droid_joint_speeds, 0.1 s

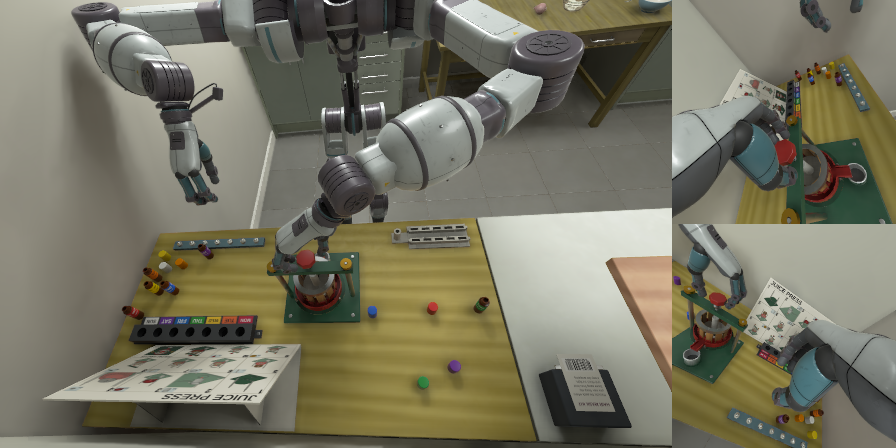R joints 152 80 -134 132 70 -67 56, 539 -351 345, -1 0 -100, 100 -2 -1, 40, tips 21 28 153, 34 89 155, 9 88 154. L joints 104 26 -96 91 97 -48 -7, 707 -104 264, 0 0 -100, -35 94 0, 53, tips 21 -22 153, 34 -95 155, 8 -96 154. Torso joints 551. Base. Camera 1045 53 899, -55 -11 -82, -2 99 -13

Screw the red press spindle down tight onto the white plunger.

[0.06, 0.01, 0.04, 0.01, 0.03, -0.04, -0.01, 0.66, 0.000, 0.000, 0.000, 0.000, 0.000, 0.000, 0.000, 0.000, 0.000, 0.12, 0.02, -0.02, 0.35, -1.17, -0.19, 2.00, 0.50, 0.000, 0.000, 0.000, 0.000, 0.000, 0.000, 0.003, 0.021, -0.001, -0.016, 0.000, 0.000, 0.00]
